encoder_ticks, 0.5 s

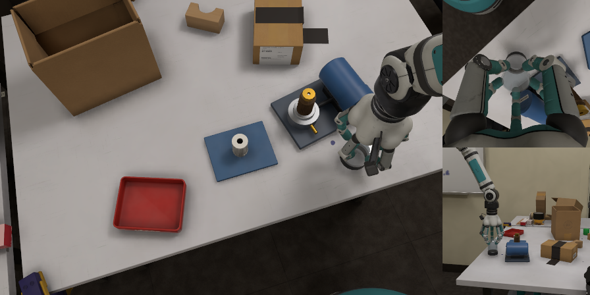R joints 6 48 105 0 27 0, 567 -54 85, 0 0 -100, 99 -11 0, 50, tips 0 -31 146, 29 -10 145, 19 26 146, -21 28 146, -32 -11 146. Torso joints 746. Camera 386 280 791, 38 -10 -92, -39 -92 -6
2118,2595,3239,2045,2359,2054,50,0,-31,146,29,-10,145,19,26,146,-21,28,146,-32,-11,146,746

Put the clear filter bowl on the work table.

2117,2605,3234,2045,2353,2050,35,0,-14,137,9,-3,135,2,7,134,-7,3,132,-8,4,132,746
